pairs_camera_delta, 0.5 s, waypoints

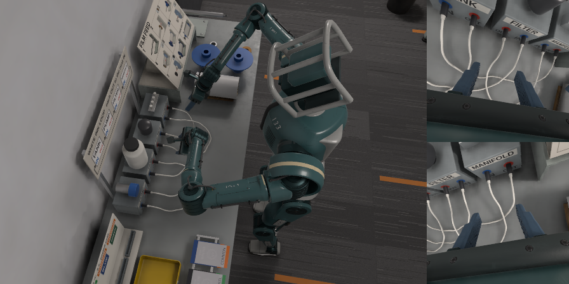R -106 -176 1685, -48 50 73, 16 -76 63, 60. L -141 12 1582, -41 15 90, 14 -96 22, 60. Base. Camera 1532, 0 -49 -87

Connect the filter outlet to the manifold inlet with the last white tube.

R: position x=+34 y=-18 z=-20 rotation rx=+0.0 ry=+0.2 rz=-0.2 | L: position x=+30 y=+2 z=-31 rotation rx=-0.2 ry=+0.3 rz=-0.1 | base forward=+0 left=+0 turn_left=+0.0
